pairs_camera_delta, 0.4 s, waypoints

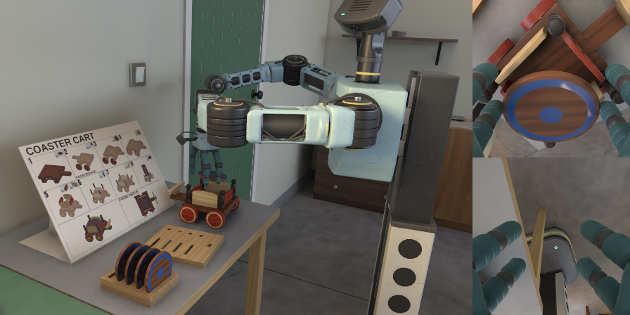R -90 -50 1465, -6 95 29, 56 -21 80, 47, tips 19 -32 131, 19 32 131, -19 31 131, -19 -31 131. L -94 51 1185, -6 96 29, -46 -28 84, 87, tips 19 51 131, 19 -51 131, -19 -52 131, -19 52 131. Base. Camera 533, 5 -96 -28

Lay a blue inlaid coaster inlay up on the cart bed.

R: grip=-1 index index_x=+0 index_y=+0 index_z=+0 middle middle_x=+0 middle_y=+0 middle_z=+0 ring ring_x=+0 ring_y=+0 ring_z=+0 | L: position x=+0 y=+24 z=+8 rotation rx=-0.1 ry=+0.5 rz=+0.1 grip=+1 index index_x=+0 index_y=-1 index_z=+0 middle middle_x=+0 middle_y=+5 middle_z=+0 ring ring_x=+0 ring_y=-6 ring_z=+0 | base forward=+0 left=+0 turn_left=+0.0
